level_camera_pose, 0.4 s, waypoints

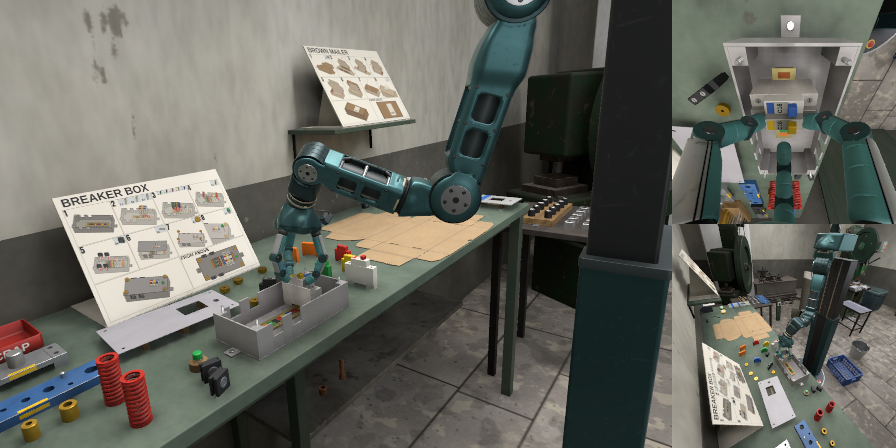R -107 344 858, -14 97 -17, 36 -11 -93, 39, tips 0 -32 152, 28 16 152, -17 10 148. Base. Camera 433, -1 27 96, 100 6 0
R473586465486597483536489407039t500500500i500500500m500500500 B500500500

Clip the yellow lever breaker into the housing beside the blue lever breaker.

R473589464486597483536489407025t500510497i489492496m500499499
